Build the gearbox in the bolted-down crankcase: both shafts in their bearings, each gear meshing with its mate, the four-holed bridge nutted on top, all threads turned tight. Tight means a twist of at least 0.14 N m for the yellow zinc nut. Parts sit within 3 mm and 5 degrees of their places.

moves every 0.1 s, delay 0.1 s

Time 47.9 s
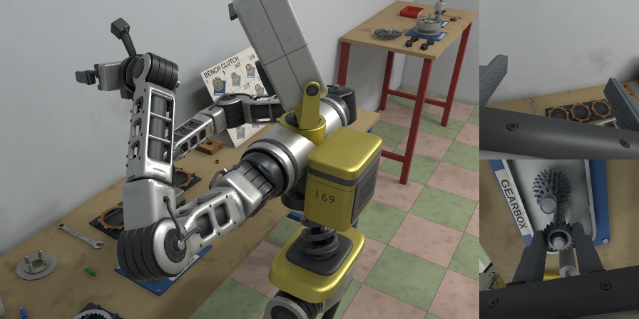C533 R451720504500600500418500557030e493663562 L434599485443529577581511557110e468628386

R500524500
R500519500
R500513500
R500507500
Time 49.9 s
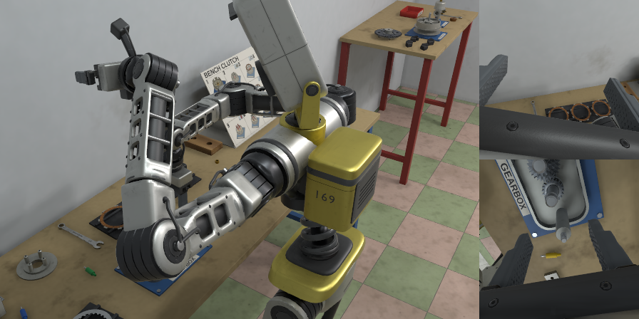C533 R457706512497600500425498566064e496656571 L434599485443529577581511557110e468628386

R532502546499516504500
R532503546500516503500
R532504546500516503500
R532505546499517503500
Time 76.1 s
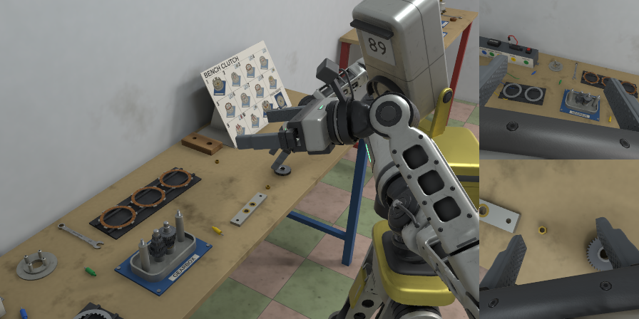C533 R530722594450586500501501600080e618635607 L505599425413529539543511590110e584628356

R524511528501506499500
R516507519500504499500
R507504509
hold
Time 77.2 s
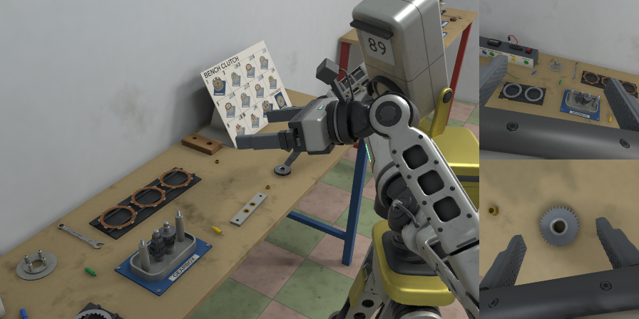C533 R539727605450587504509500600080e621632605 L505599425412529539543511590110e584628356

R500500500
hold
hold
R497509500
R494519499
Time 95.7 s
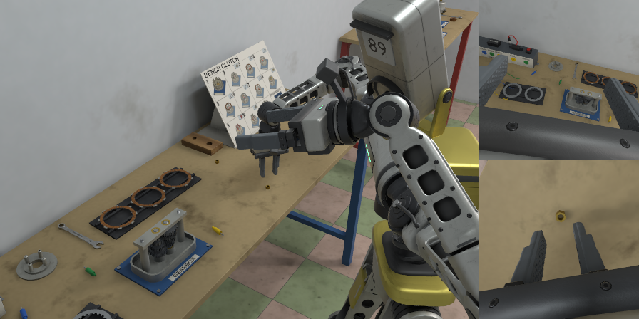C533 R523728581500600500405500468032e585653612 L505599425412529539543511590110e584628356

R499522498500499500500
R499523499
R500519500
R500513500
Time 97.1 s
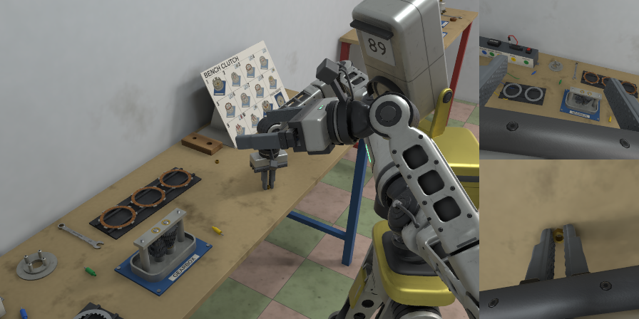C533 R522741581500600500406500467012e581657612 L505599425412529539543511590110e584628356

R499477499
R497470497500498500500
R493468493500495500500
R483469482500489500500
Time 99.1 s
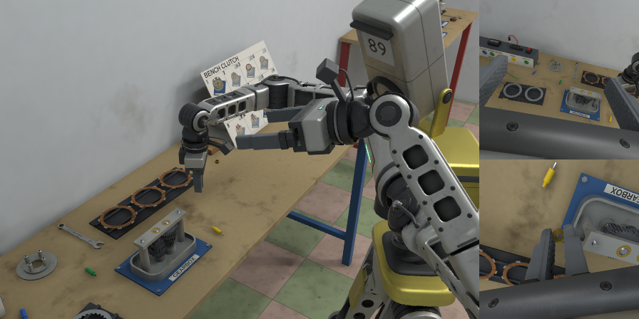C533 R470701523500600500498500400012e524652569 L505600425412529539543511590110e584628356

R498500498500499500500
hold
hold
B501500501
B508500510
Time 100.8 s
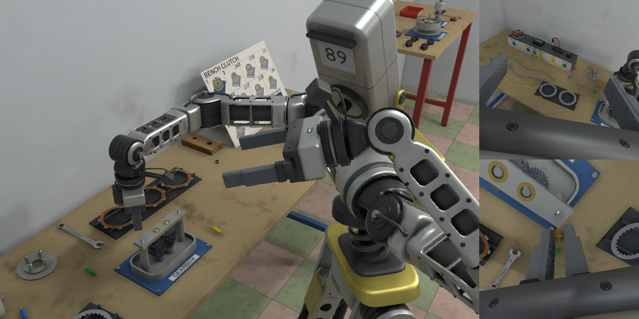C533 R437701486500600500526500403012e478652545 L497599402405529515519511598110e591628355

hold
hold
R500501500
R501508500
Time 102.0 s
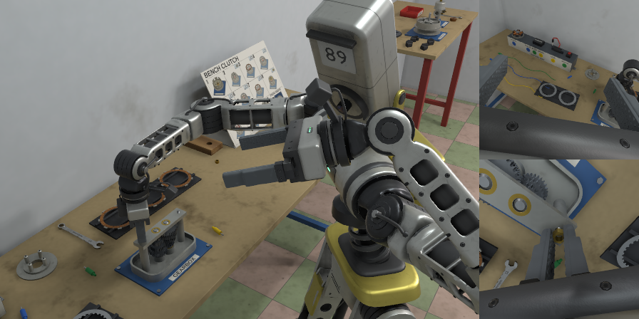C533 R438711485500600500526500403012e478657546 L497599402405529515519511598110e591628355

hold
R500502500500522500500
R500502500500544500500
R500502500500552500500
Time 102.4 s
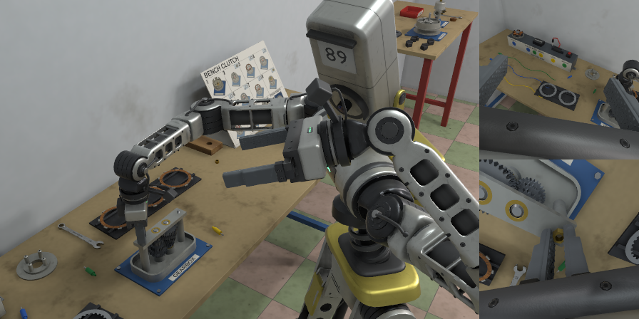C533 R438711485500600500495500400012e478657545 L497599402405529515519511598110e591628355

R500502500500553500500
R500502500500554500500
R500502500500554501500
R500502500500554501500
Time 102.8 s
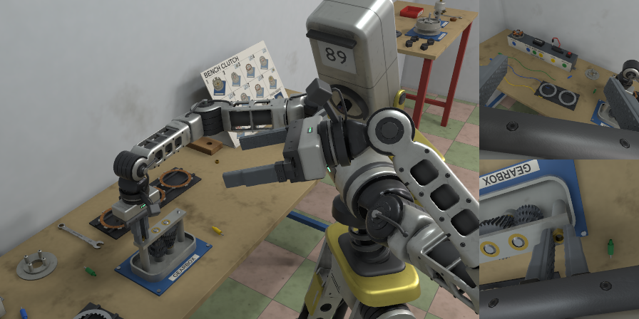C533 R438711485500600500425500434012e478658545 L497600402405529515519511598110e591628355

R500502500500553500500
R500502500500553500500
R500502500500554500500
R500502500500554500500
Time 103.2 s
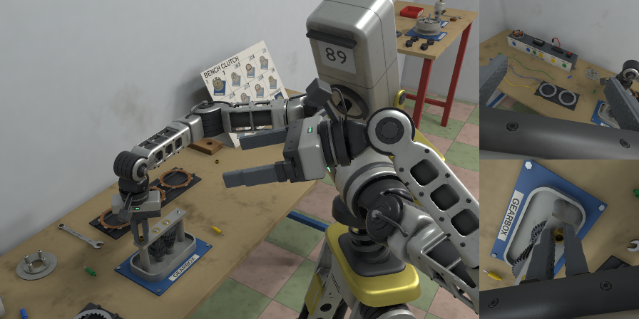C533 R438711485500600500400500497012e478659545 L497599402405529515519511598110e591628355

R500502500500553501500
R500502500500553501500
R501502500500554500500
R501502500500554500500
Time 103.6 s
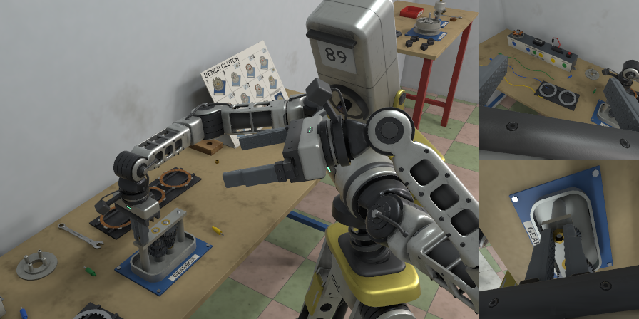C533 R438711485500600500436500577012e479661545 L497600402405529515519511598110e591628355

R501502500500553500500
R501502500500553500500
R501502500500554500500
R501502500500554500500
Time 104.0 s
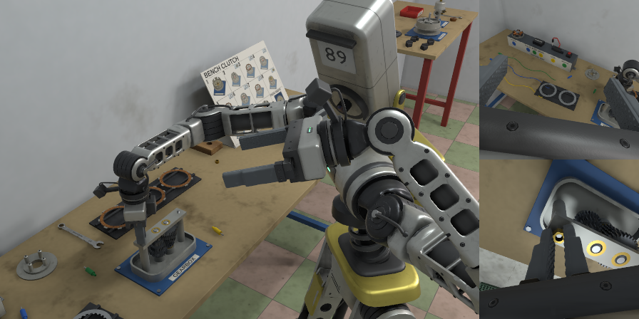C533 R438711485500600500510500600012e479662545 L497600402405529515519511598110e591628355

R501502500500553500500
R501502500500553500500
R501502500500553500500
R501502500500554500500
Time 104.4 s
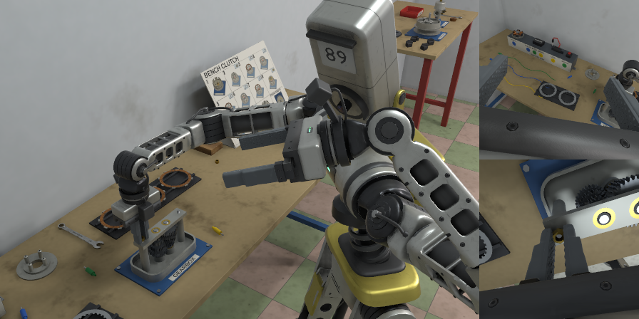C533 R438712485500600500578500563012e479664544 L497599402405529515519511598110e591628355

R501502500500554500500
R501502500500553500500
R500502500500550500500
R500502500500531500500
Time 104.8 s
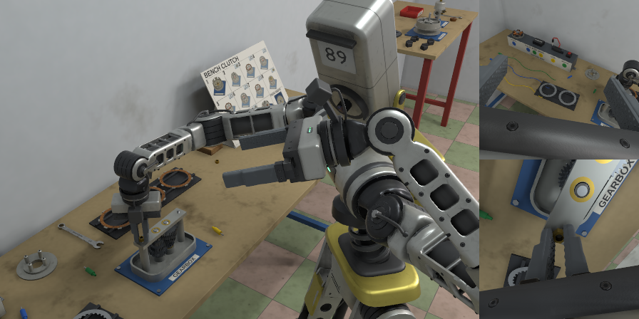C533 R438712485500600500600500490012e480666544 L497599402405529515519511598110e591628355

R500502500500511500500
hold
R500502500500501500500
hold
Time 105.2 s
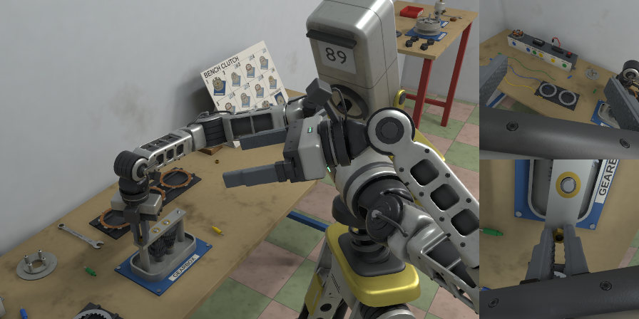C533 R438712485500600500598500480012e480667544 L497599402405529515519511598110e591628355

hold
R500502500500500500511
hold
hold
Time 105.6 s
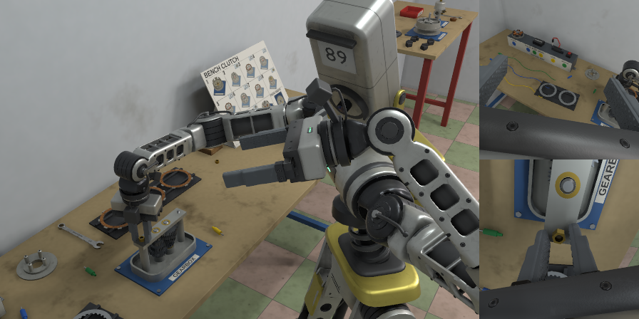C533 R438712485500600500598500480023e480667544 L497600402405529515519511598110e591628355

R500499500
R500499500500497500500
R500499500500478500500
R500500500500457500500
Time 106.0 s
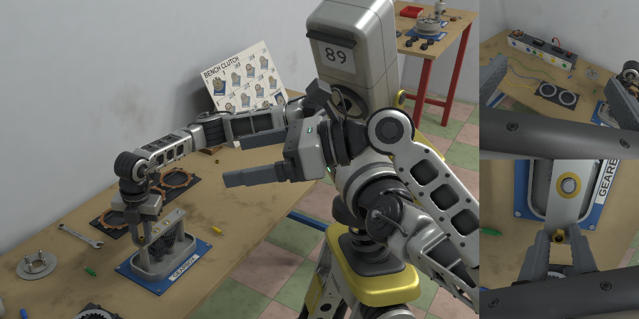C533 R438712485500600500600500494023e480666544 L497599402405529515519511598110e591628355

R500500500500448500500
R500500500500447500500
R500500500500447500500
R500500500500447500500
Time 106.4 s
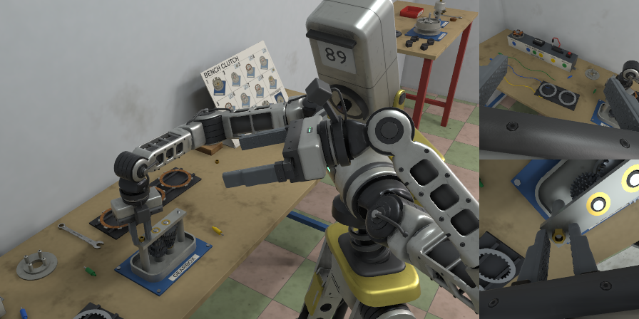C533 R438712485500600500581500559023e479665544 L497599402405529515519511598110e591628355

R500500500500447500500
R500500500500446500500
R500500500500446500500
R500500500500447500500
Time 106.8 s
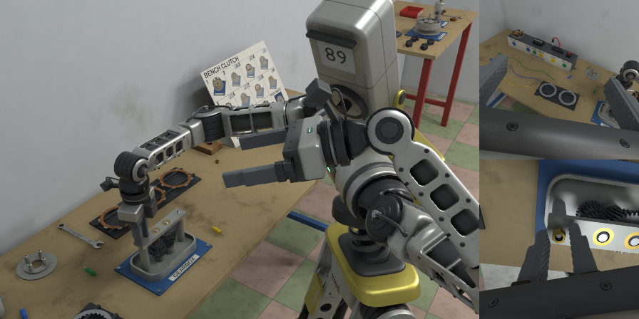C533 R438712485500600500503500600023e479662545 L497599402405529515519511598110e591628355

R500500500500447500500
R500500500500447500500
R500500500500446500500
R500500500500446500500
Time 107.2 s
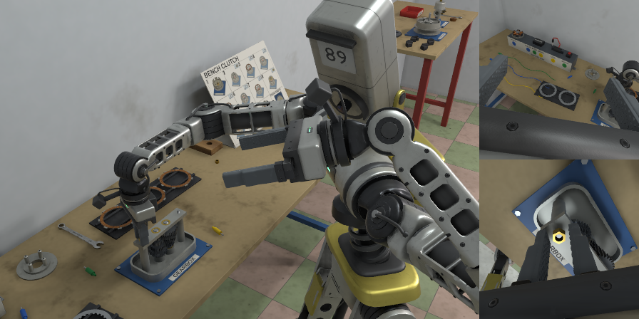C533 R438712485500600500438500579023e479661545 L497599402405529515519511598110e591628355

R500500500500447500500
R500500500500447500500
R500500500500446500500
R500500500500446500500
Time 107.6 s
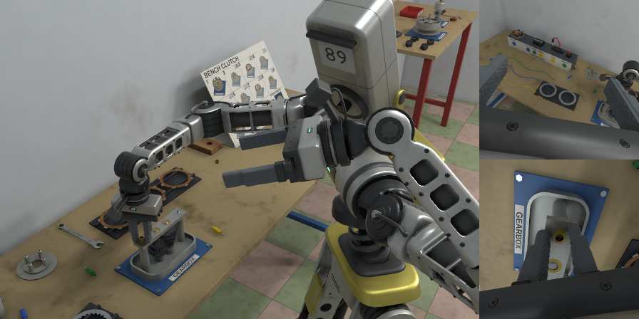C533 R438712485500600500400500510023e478659545 L497600402405529515519511598110e591628355

R500500500500447500500
R500500500500447500500
R500500500500447500500
R500500500501447500500
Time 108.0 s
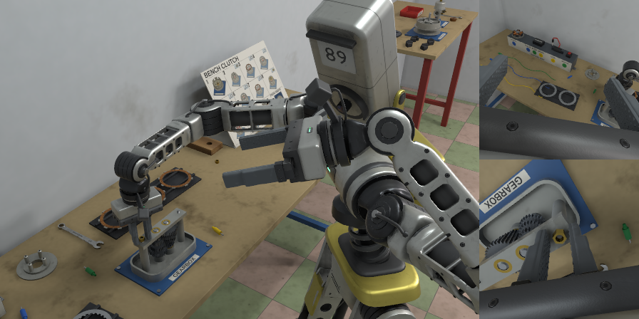C533 R438712485500600500424500435023e478658546 L497600402405529515519511598110e591628355

R500500500501446500500
R500500499500446500500
R500500500500447499500
R500500500500451499477
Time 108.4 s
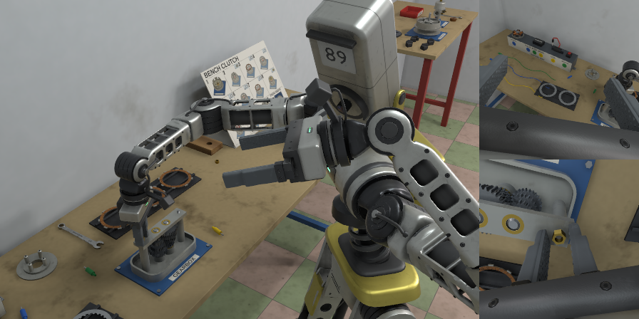C533 R438712485500600500495500400023e478657546 L497600402405529515519511598110e591628355

R500500500500469500500
hold
R500500500500498500500
R500500500500503500500
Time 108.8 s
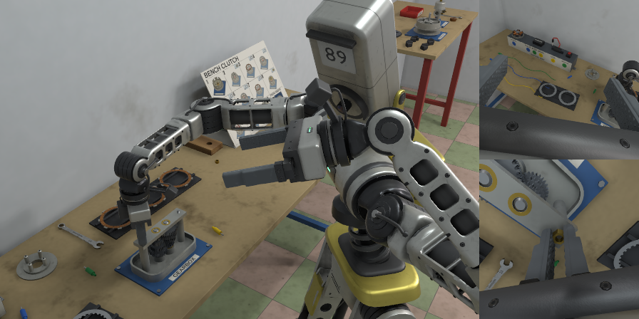C533 R438712485500600500532500405012e478656546 L497600402405529515519511598110e591628355

R500500500500523500500
R500500500500543500500
R500500500500552500500
R500500500500554500500
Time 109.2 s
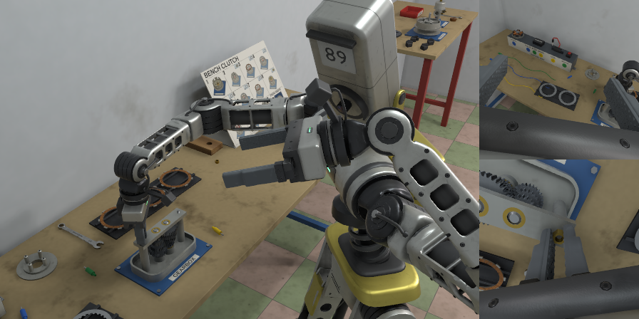C533 R438712485500600500479500402012e478657545 L497600402405529515519511598110e591628355

R500500500500554500500
R500500500500553500500
R500500500500554500500
R500500500500554501500
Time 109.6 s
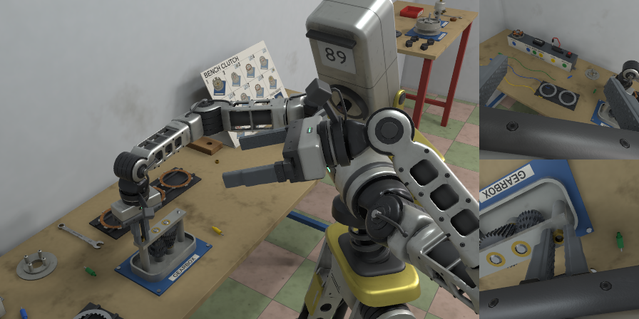C533 R438712485500600500415500448012e478658545 L497600402405529515519511598110e591628355

R500500500500554501500
R500500501500554500500
R500500501500554500500e501506500
R500500500500554500500
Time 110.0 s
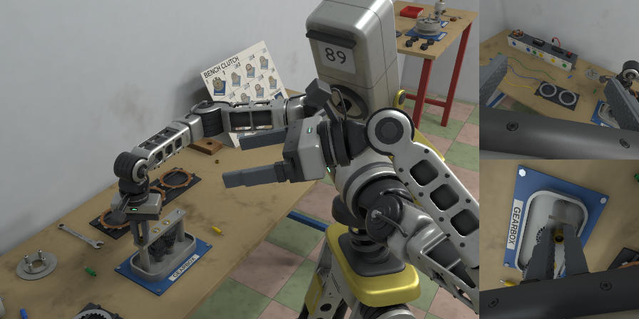C533 R438712485500600500403500526012e478660545 L497600402405529515519511598110e591628355

R501500500500553500500
R501500500500553500500
R501500500500554500500
R501500500500554500500
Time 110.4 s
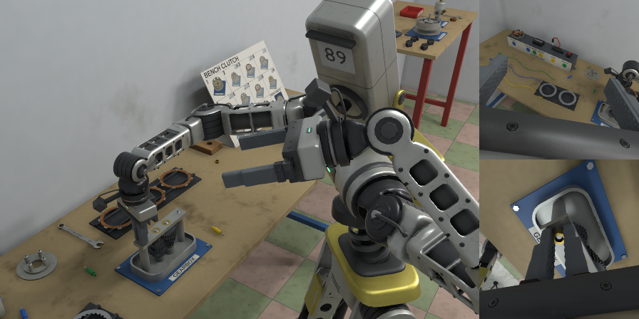C533 R438712485500600500452500588012e479661545 L497600402405529515519511598110e591628355

R501500500500554500500
R501500500500554500500
R501500500500554500500
R501500500500553500500
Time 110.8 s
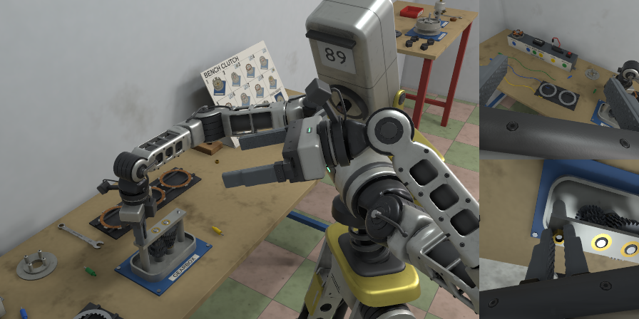C533 R438712485500600500531500595012e479663545 L497600402405529515519511598110e591628355

R501500500500553500500
R501500500500554500500
R501500500500554500500
R501500500500554500500
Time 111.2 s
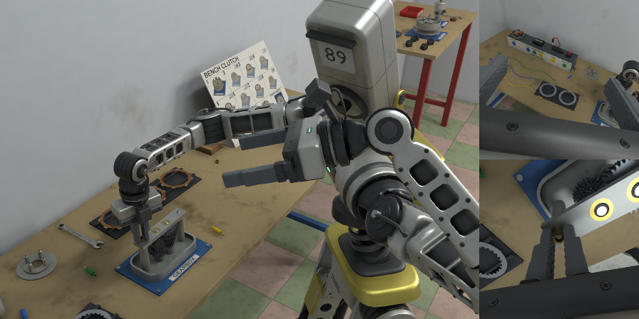C533 R438712485500600500590500543012e479665544 L497600402405529515519511598110e591628355

R501500500500554500500
R500500500500550500500
R500500499500531500500
R500500500500511500500
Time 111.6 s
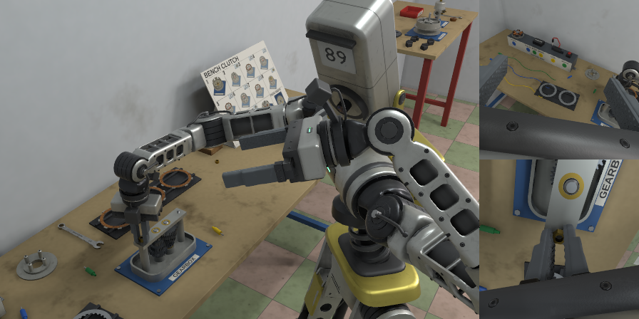C533 R438712485500600500597500478012e480667544 L497599402405529515519511598110e591628355

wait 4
R501500500
hold
hold
R501500500500500500511
hold
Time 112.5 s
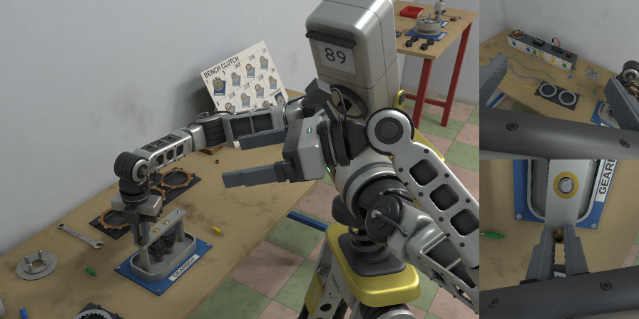C533 R438712485500600500597500476012e480667544 L497600402405529515519511598110e591628355

hold
hold
R500500500500488500500
R500500500500467500500
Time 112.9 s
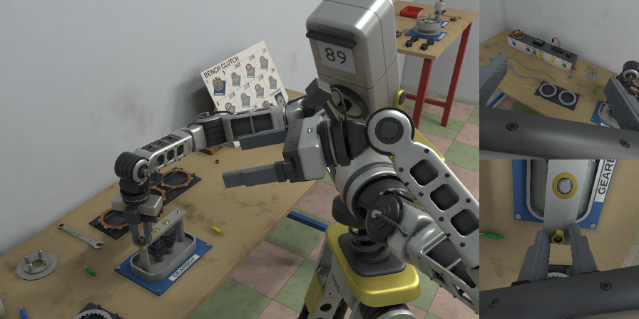C533 R439712485500600500599500483023e480667544 L497600402405529515519511598110e591628355

R500500500500452500500
R500500500500447500500
R500500500500447500500
R500500500500447500500
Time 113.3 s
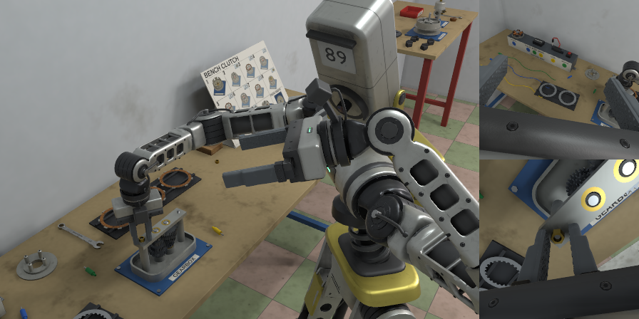C533 R439712485500600500588500547023e479665545 L497600402405529515519511598110e591628355

R500500500500446500500
R500500500500446500500
R500500500500447500500
R500500500500447500500
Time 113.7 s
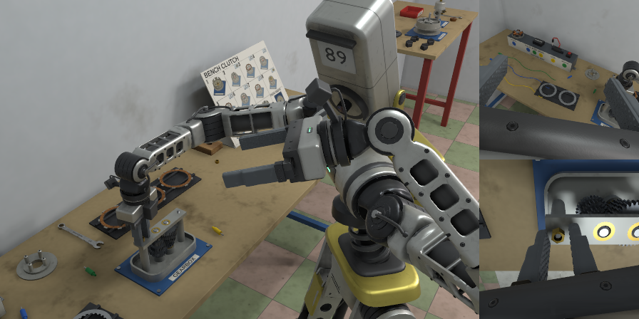C533 R439712485500600500517500598023e479662545 L497600402405529515519511598110e591628355

R500500500500446500500
R500500500500446500500
R500500500500447500500
R500500500500447500500
